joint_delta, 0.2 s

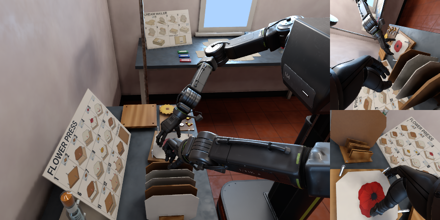R joints 59 31 -89 90 33 -44 48, 551 -46 64, 5 2 -100, 87 49 5, 81, tips 12 -11 103, 20 89 104, 5 90 105, -8 34 55, -18 33 50. L joints 103 53 -126 99 123 -21 -80, 564 186 205, 50 0 -87, 0 100 0, 13, tips 13 -27 104, 19 -52 106, 5 -52 106, -8 -34 55, -18 -33 50. Torso joints 764. Base. Camera 596 610 736, -3 -79 -61, -100 4 0

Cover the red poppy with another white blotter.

R541517491543559456490500i500500500m500500500r500500499l500500500 L499500500500500500499501t500500500m500499500l500500500 B500500500
